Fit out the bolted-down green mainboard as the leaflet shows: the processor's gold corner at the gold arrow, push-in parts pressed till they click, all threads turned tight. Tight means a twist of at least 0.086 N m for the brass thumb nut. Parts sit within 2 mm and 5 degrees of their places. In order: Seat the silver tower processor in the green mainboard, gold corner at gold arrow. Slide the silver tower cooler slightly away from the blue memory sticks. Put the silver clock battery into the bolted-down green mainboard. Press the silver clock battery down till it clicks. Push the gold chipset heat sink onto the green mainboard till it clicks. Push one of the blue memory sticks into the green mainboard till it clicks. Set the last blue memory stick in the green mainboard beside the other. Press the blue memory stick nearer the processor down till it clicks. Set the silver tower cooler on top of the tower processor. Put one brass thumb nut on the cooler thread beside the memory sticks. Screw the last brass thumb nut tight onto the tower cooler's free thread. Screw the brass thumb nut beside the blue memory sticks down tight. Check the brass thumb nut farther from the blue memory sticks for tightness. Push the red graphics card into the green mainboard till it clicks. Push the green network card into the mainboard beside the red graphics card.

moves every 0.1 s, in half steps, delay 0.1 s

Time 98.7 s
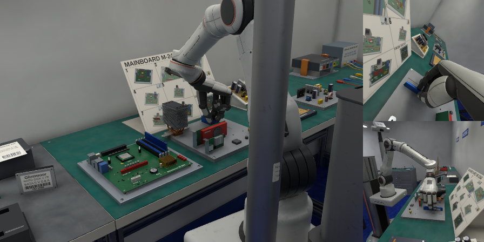C522 R528627565505600504578494562001t521555676i534578678m508578678r486557589l470556580e539518452

Rr500501496l500501497
Rm500493496r500501496l500501497
hold
R500486497r499501496l500501497
R500460497
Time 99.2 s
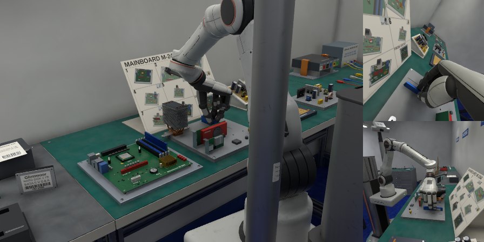C522 R528627565505600505578493562001t521555676i534577678m509578677r486558583l470558575e539518452

R497434494
R493414490r500502498l500501499
R484408482501500499500
R473408476
R458416463500502497500r499502499
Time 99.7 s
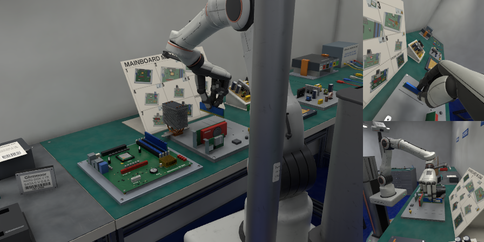C522 R525606562505600506578492562001t521555676i534577678m509578677r486560580l469560572e542514443

R447432451502502496500
R435448443502500496500
R428462436502498496500
R424480434502500496500
R422492433502500496500
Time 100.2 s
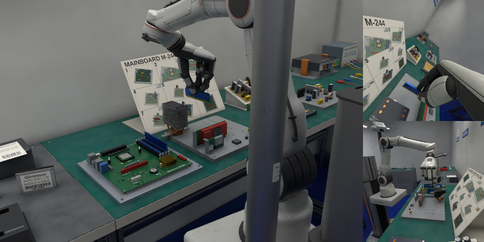C522 R509591547509599509578488561001t521555676i534577678m509578677r485561579l469560572e541513435

R422502433502500496500
R422504430502500496500
R422506430502500496500
R422510433502500496500
R424522434502500496500
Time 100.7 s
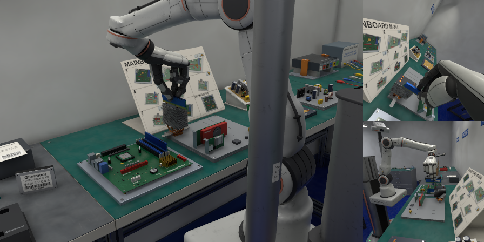C522 R488591529513598512578482561001t521555676i534577678m509578677r485561579l469560572e535514433

R430538439502500496500
R440558446500500497500
R455574460499500499500
R471582475499500499500
R488574487
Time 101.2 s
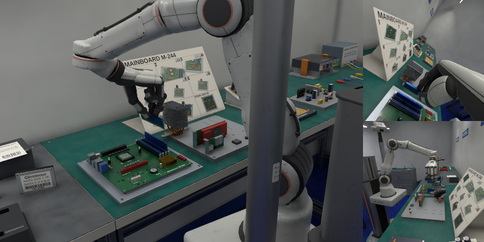C522 R472606515518597514577477560001t521555676i534577678m509578677r485561579l469560572e523517435

R496562493
R500546497
R501530499
R503510500
hold
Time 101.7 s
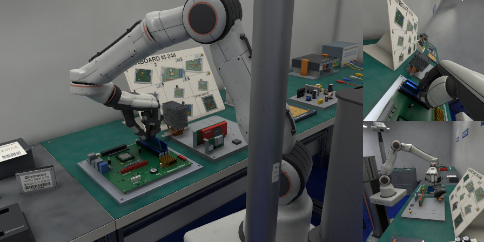C522 R470619514518597514577477560001t521555676i534577678m509578677r485561579l469560572e519519437

hold
hold
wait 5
R503498500
R504498502
hold
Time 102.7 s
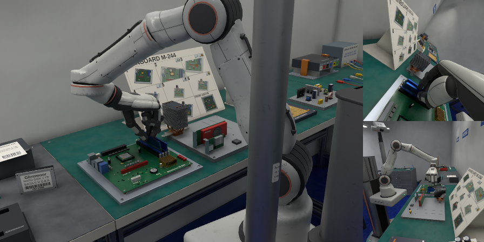C522 R471619514517598514577478560001t521555676i534577678m509578677r485561579l469560572e519519437

hold
hold
R503502497503500500500
R504506499504502502500
R504508499
R503508500
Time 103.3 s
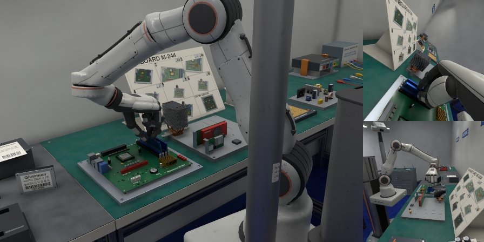C522 R471620514517597515578477559001t521555676i534577678m509578677r485561579l469560572e519519437

hold
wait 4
Rt500508497i499496498m500497498
Rt501500500i500499500m500499500
Rt500499500i500501500m500501500
R503498500t500499500i500502500m500502500
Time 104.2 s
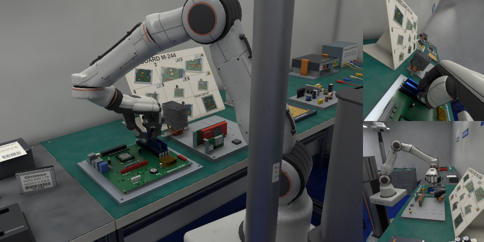C522 R471621514517597515578477559004t521553676i534578679m509579678r485561579l469560572e519519437

Rt500499500
R503498500501500501500
hold
hold
hold
hold
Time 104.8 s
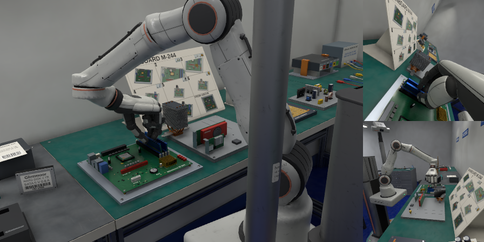C522 R471621514516597516578477559006t521552676i534579678m509580677r485561579l469560572e519519437

R503494500499500501500r501500500l499500500
R504492502494500505500
R508490503490500509500
R511488506488498514500
R511488506488498514500r499500500l501500500
R508488503491498511500i500502500r499499502l501499502
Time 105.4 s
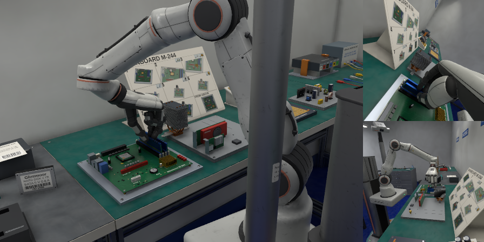C522 R472619515509599508579488561006t521552676i534579678m509580677r486561579l468560572e525517436

R506492503494498505500r500496505l501499504
R503496500497500503500r500497508l502497507
Rr500499505l501499504
Rr500500503l502497505
Rr500500503l501498504
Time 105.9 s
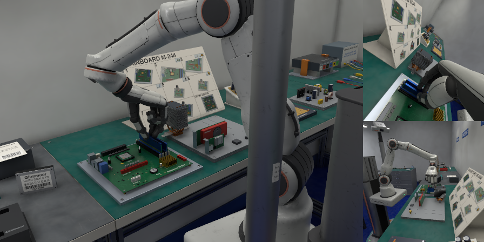C522 R472618515505600504579494561007t521552676i534581678m509580677r486558587l469557579e526516436

Rt500504500i500494499m500496500r500499507l501499506
R504500499
Rt500504500i500494500m500496501
R503498500i500496500m500496500
Rt500504498i499499499m499499499r500500499l500500499
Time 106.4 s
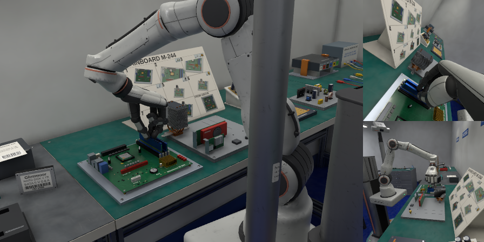C522 R472618515505600504579493561000t521555677i534576678m509576678r486557594l470556585e526516436

Rt501506498r500501497l500500497
R503502500t501508498i499498499m499498499r500500496l501500496
R503506500t500505499r500500496l501501496
R501508499t500503499m500496499r500501496l501501497
R501510499t501504499m500497499l500501497
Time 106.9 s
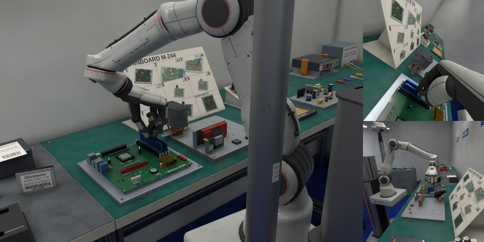C522 R472618515505600504579493561000t521559676i533575678m508575677r486557589l470556580e526516436

R501514499r500501498
R503516500
R503516500
R501520501
R500522500
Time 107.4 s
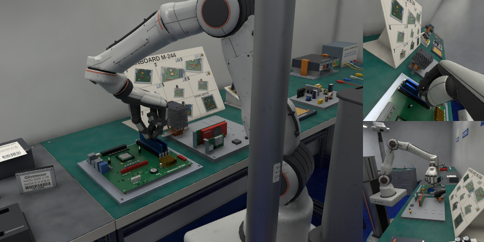C522 R473619515505600505579493561000t521558676i533574677m508575677r486558587l470557578e526517436

R501524499
hold
hold
R504512499
R504504499
R503498500
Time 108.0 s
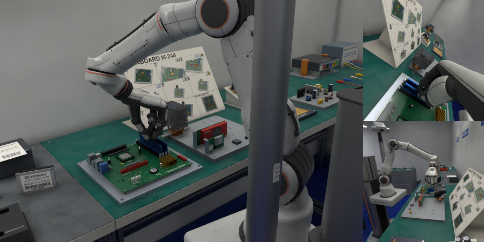C522 R472620515505600505579493562000t521558676i533574678m509575677r486558587l470557578e526517436

R501492499
hold
Rr499501499
R503498500t501505498i499497499m500498499r499501498l500500499
Rt501506498m500497499r500501497l500501498
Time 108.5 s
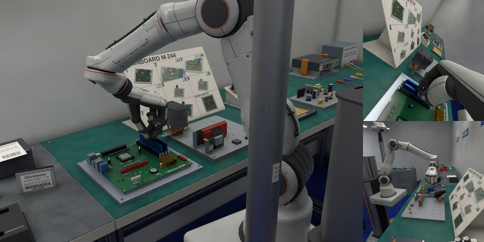C522 R472619515505600504579493561000t522560676i533574677m509574677r486559586l470557578e526517436

R503494500m500498499r500501498
R503476500t500496500i501506500m500507500r500500501l501500501
R504454502t500478502i502520502m501523502r500498506l501497504
R508436506t500467502i501529501m500529502r500500506l500499504
R513426518t500471501i499522500m500525500r500501505l500499502
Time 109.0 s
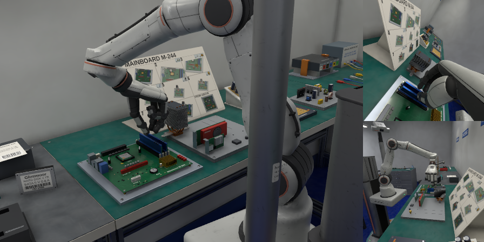C522 R473610516505600504579493561032t522541677i535593679m509595679r486558589l470556580e529515435

R523426534499498501500i499515499r500500503l500500502
R530434548497498503500r500499502l501500502
R540446561m500502500r500499502l501500502
R544462568497500503500r500499502l501500502
R546472574497498503500l500500502
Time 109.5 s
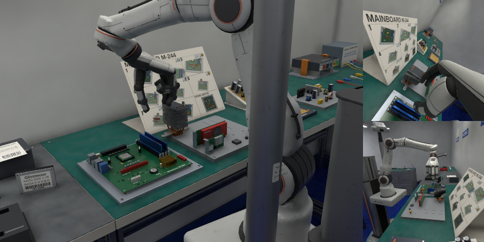C522 R481594530503600502578497562062t521525677i534608678m509608678r486557593l470556583e533514437

R548478576498498504500
R546484571l500500501
R544492566500498503500
R532512550
R520532531
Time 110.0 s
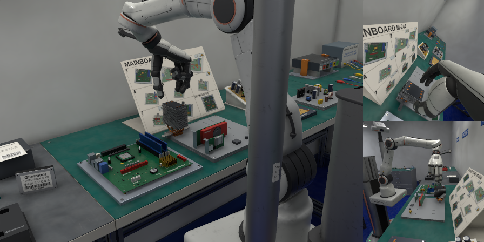C522 R491592548500600499577501564062t522525677i534608678m509608678r486557594l470556585e534516443

R511540512503500500500
R504534502
R501516499
hold
hold
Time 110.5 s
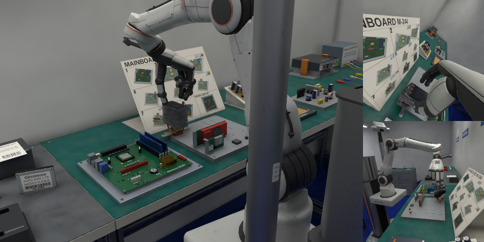C522 R493599550500600500577500564062t522525677i534608678m509608678r486557594l470556585e534517445

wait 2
R500516497
R500534497
R501538499
R503528497
R503518497
